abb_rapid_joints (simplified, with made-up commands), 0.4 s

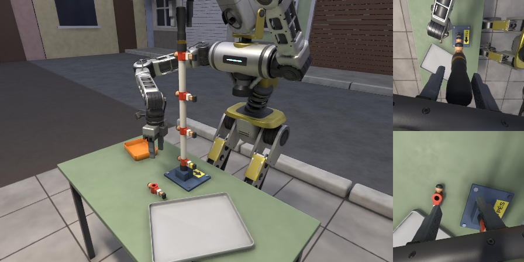R joints 77 29 -95 94 -103 81 130, 445 -99 763, 1 -2 -100, -89 -45 0, 60. L joints 140 0 -93 60 -44 111 -35, 359 -35 1224, 0 0 -100, -98 22 0, 46. Torso joints 336. Base. Camera 913 600 1224, -64 -65 -41, -71 70 1
T_ROB_R: MoveAbsJ [76.9,28.6,-94.7,93.7,-103.2,80.7,130.1], v10, fine, tool0;
T_ROB_R: g_MoveTo 59.6;
T_ROB_L: MoveAbsJ [139.7,0.2,-92.9,59.7,-43.9,110.9,-35.3], v10, fine, tool0;
T_ROB_L: g_MoveTo 46.4;
Set_torso [335.8];
Set_base [0.0,0.0,0.0];

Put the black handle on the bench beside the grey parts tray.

T_ROB_R: MoveAbsJ [82.2,33.8,-94.2,102.9,-100.8,84.3,115.7], v150, fine, tool0;
T_ROB_L: MoveAbsJ [139.5,0.3,-92.8,59.7,-44.0,110.9,-85.4], v10, fine, tool0;
Set_base [-0.1,0.0,0.0];
